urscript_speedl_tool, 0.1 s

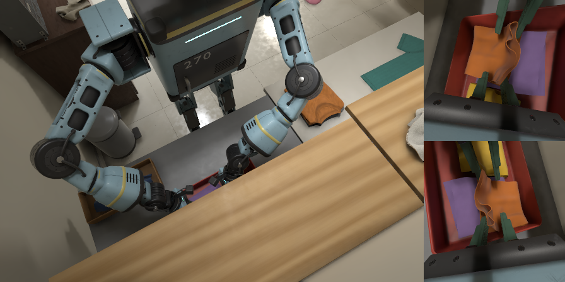R -102 987 119, 61 78 -12, 42 -44 -79, 26. L -9 994 157, -22 80 -56, -42 44 80, 26. Base. Camera 1045, -5 93 37, 100 6 0

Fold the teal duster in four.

speedl(in_tool([0.018, -0.032, -0.085, 0.00, 0.00, 0.00]), a=5) # right
rq_move(195) # right
speedl(in_tool([0.003, 0.028, -0.088, 0.00, 0.00, 0.00]), a=5) # left
rq_move(195) # left
set_base([0.000, 0.000, 0.00])
